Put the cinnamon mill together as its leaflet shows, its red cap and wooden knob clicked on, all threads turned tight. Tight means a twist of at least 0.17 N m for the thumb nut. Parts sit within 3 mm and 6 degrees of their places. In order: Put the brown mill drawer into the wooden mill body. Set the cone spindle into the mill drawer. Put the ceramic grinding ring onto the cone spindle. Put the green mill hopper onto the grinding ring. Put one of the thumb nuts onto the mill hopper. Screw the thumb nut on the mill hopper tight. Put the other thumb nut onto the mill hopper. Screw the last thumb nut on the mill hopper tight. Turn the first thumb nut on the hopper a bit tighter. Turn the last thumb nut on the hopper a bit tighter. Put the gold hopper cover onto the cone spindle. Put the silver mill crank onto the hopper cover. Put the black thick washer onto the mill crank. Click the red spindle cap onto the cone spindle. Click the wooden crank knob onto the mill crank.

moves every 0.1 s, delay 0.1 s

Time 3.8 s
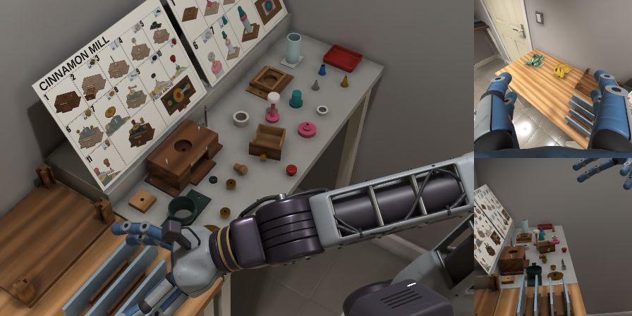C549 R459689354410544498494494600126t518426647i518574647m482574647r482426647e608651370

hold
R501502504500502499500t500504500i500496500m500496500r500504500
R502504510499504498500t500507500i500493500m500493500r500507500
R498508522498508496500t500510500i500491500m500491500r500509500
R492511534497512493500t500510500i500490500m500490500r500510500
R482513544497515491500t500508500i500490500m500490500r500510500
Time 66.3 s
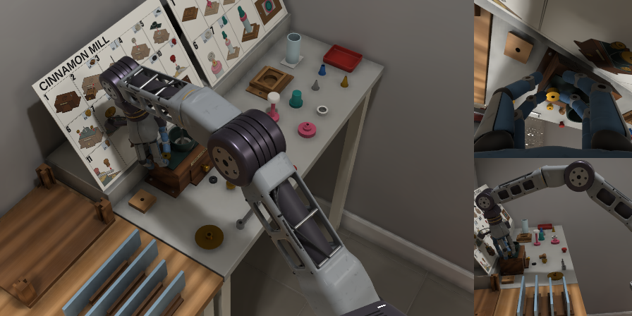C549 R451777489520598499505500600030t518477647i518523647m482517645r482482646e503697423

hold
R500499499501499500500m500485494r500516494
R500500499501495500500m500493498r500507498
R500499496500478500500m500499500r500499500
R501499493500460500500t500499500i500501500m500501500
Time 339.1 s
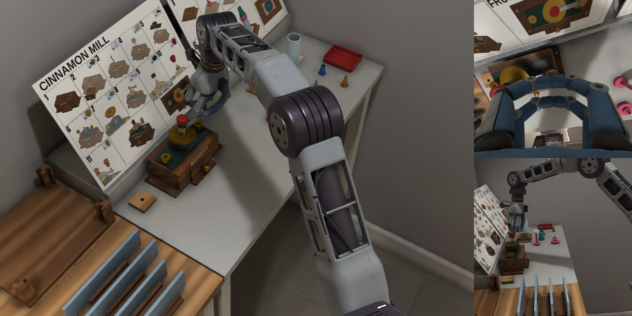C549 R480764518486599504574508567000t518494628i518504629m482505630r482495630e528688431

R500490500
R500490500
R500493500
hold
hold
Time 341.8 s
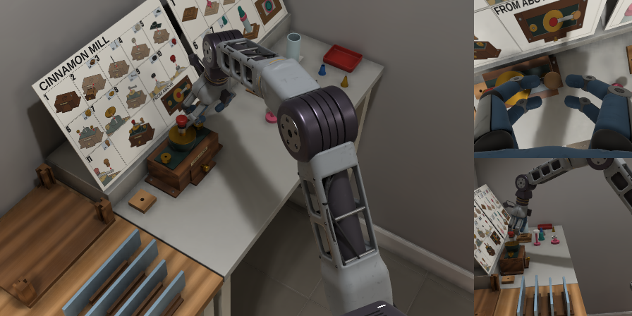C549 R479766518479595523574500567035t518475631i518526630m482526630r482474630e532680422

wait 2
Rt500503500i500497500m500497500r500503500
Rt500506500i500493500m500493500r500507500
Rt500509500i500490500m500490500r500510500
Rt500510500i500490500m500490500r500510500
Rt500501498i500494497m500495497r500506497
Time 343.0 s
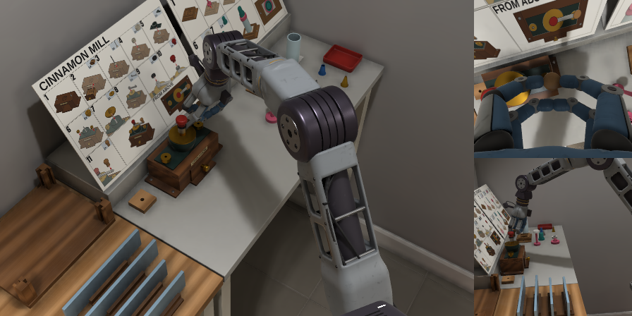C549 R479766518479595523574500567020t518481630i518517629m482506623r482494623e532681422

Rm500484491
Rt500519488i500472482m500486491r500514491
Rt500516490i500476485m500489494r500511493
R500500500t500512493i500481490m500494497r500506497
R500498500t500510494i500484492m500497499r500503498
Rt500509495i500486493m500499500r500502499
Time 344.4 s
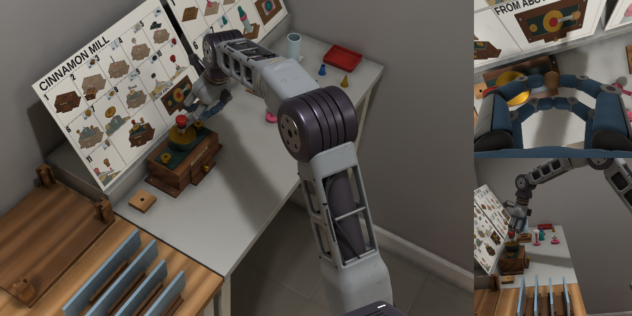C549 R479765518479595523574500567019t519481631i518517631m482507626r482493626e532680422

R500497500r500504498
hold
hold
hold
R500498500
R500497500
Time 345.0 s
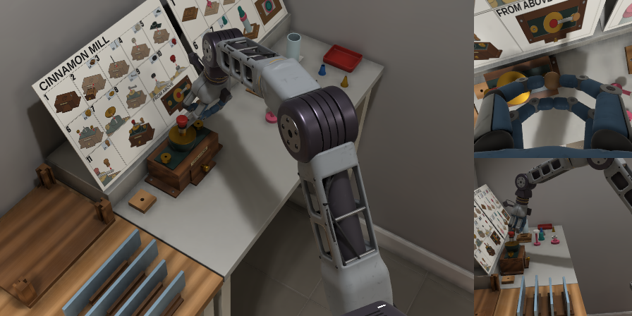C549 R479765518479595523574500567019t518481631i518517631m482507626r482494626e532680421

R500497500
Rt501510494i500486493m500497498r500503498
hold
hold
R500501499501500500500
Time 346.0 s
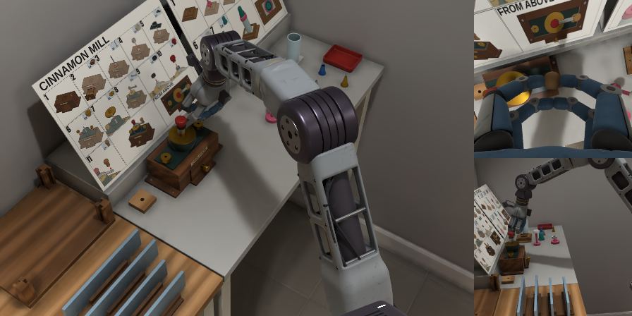C549 R479765517480595525574498567019t519482631i518517631m482507626r482494626e532680420

Rt500510495i500484492m500496498
hold
Rt500508496i500487494m500497498
Rt500503498i500495498m500499499r500501499
Rt500499500i500499500m500501500r500499500
Ri500501500
Rt500499500m500501500r500499500
Rt500499500i500501500m500501500r500499500
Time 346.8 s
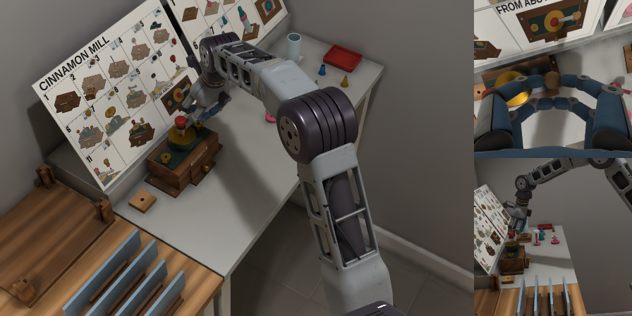C549 R479765517481595525575497566022t519481631i518519632m482507626r482493626e531680420

Rt500496500i500502500m500503500r500497500
Rt500494500i500506500m500510502r500490502
Rt500493500i500510499m500515503r500485503
Rt500492500i500510499m500517503r500483503
Rt500491503i500510503m500516504r500484504
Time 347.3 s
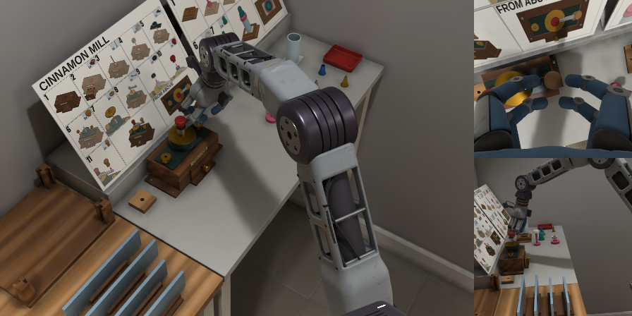C549 R479766517481595525575497566037t519474631i518527631m482519629r482481628e531680420

Rt500490507i500510508m500514507r500485507
Rt500492509i500508509m500512509r500488509
Rt499496504i500504504m500507506
hold
Rt499500500i500499499
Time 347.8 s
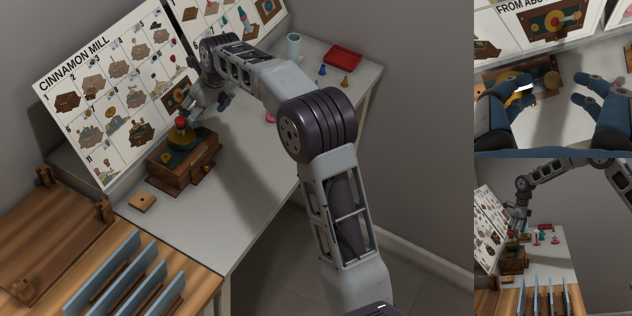C549 R479766517481595525575497566061t518462639i518539639m482538638r482462638e531680420

hold
hold
Rt501500500
hold
R500498500
R500490500
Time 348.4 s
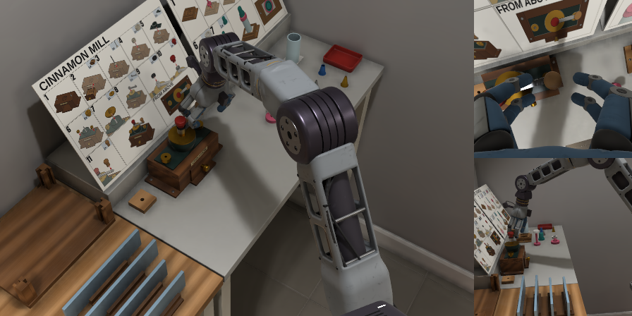C549 R479766517481595525575497566060t519462639i518538639m482538638r482462639e531680420

R501480499500499500500
R504469495501496502500
R508461489501493504500
R515457481502489506500
R518459476503486507500
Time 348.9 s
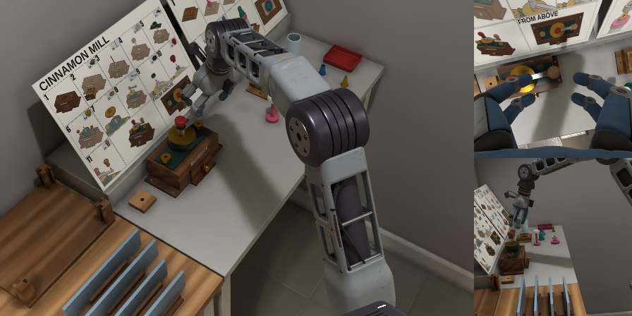C549 R481752514476594525570499571060t519462639i518538639m482538638r482462639e535676416

R518464475504487506500
R515474478503490505500
R510487486501494503500
R505498493500497501500
R501503498
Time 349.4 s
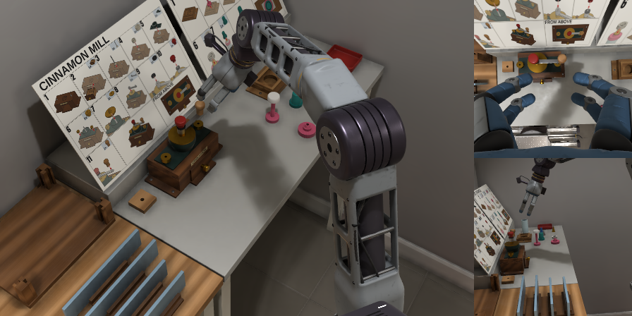C549 R488738503464590525556500583060t519462639i518538639m482538638r482462639e545668401

hold
hold
hold
hold
hold
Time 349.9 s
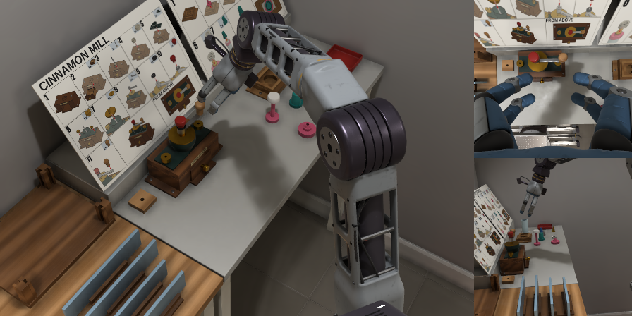C549 R488739503464590524556500583060t519462639i518538639m482538638r482462639e545668401

hold
hold
hold
hold
hold
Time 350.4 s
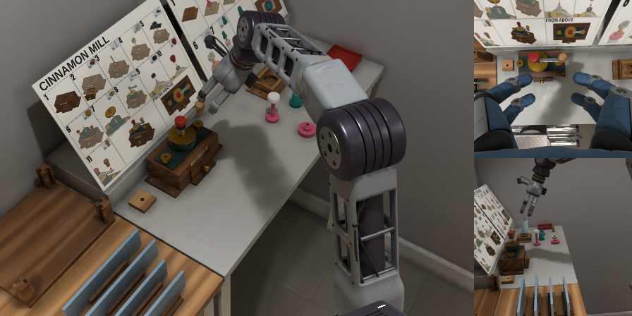C549 R488739503464590524556500583060t519462639i518538639m482538638r482462639e545668401

done
